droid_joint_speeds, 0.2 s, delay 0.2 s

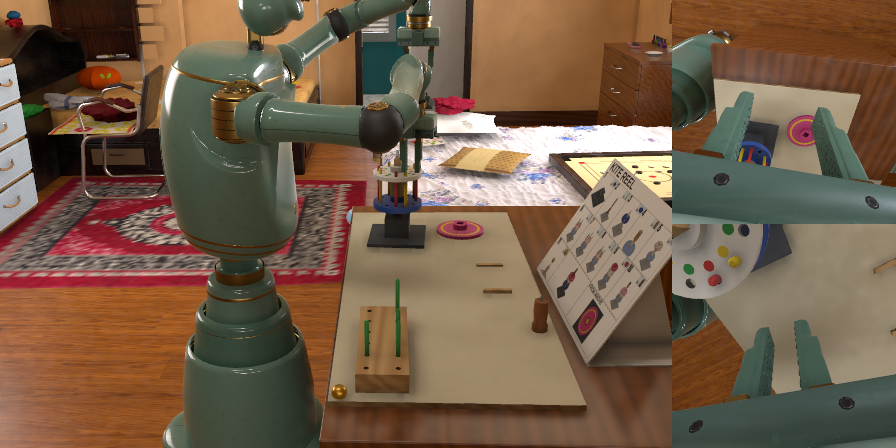R joints 97 27 -79 109 134 -124 50, 432 -78 231, 1 0 -100, 97 -26 1, 19. L joints 131 59 -100 96 160 -135 -8, 462 345 375, 1 0 -100, 99 -11 1, 52. Torso joints 312. Base. Camera 382 -1775 730, -7 93 -35, 100 6 -3

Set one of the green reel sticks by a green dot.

[-0.23, 0.72, 0.15, 0.33, -0.06, -0.03, -0.37, 0.79, 0.03, 0.00, -0.01, -0.01, 0.02, -0.02, 0.01, 0.53, -0.007, 0.000, 0.000, 0.00]
